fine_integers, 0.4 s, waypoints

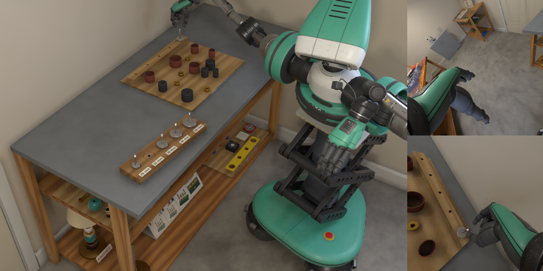R 46 -869 119, -1 0 -100, 70 -71 -1, 12, tips 15 28 125, 15 67 126, 6 44 74, -10 40 66, -21 39 60. L 441 250 308, 0 0 -100, -100 0 0, 96, tips 15 12 123, 21 -106 124, 4 -106 125, -13 -107 122, -28 -104 102. Base. Camera 1440 750 1337, -52 -54 -67, -73 69 1
4608,-86927,11856,-29066,-11855,138,1225,1525,2782,12480,1532,6657,12586,618,4355,7402,-967,3994,6591,-2140,3932,5967,44053,24955,30830,22212,-22208,-4,9600,1511,1203,12308,2107,-10568,12423,400,-10621,12530,-1251,-10690,12154,-2812,-10439,10221,0,0,0

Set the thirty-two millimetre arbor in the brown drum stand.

4613,-87068,8616,-29013,-11981,139,1054,1525,2882,12480,1532,6457,12586,659,4378,7458,-971,3985,6587,-2122,3934,5977,44070,24976,30819,22210,-22210,0,9600,1511,1203,12308,2107,-10568,12423,400,-10621,12529,-1251,-10690,12154,-2811,-10439,10221,8,6,2
